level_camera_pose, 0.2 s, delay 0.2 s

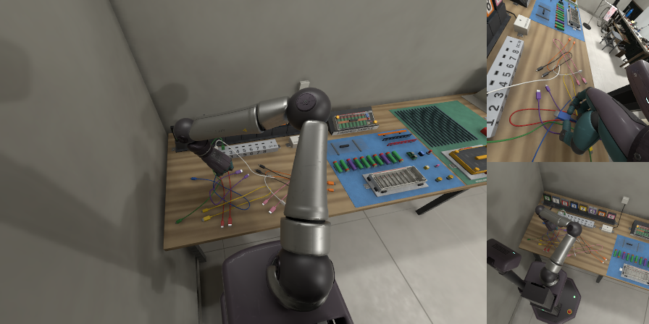R -93 632 452, -16 97 15, 95 20 -26, 4, tips 18 33 107, 18 60 108, 6 45 62, -10 43 55, -23 42 50. Base. Camera 762, 0 79 61, 100 0 0
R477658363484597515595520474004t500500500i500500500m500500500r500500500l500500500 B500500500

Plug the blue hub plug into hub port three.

R479659363472596506579526445000t501511493i502490494m500500501r500501499
